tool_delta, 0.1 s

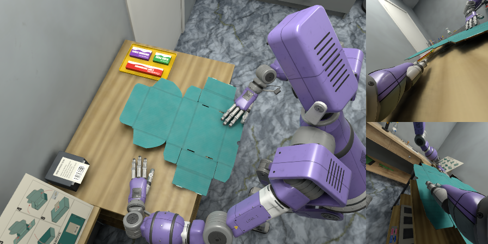R 240 1176 656, -18 97 -16, -69 -24 -68, 30, tips 55 104 75, 27 144 97, 4 155 100, -18 147 95. L -178 1175 346, -2 89 45, 4 45 -89, 30, tips 55 -104 74, 27 -144 97, 5 -153 102, -18 -145 97. Base. Camera 1994, -1 88 47, 100 2 0

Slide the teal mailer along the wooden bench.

R500498502502501500499t500500500i500499500m500496505r499495506 L508481510500500500499t500500500i500500500m500501500r500500500 B500500500
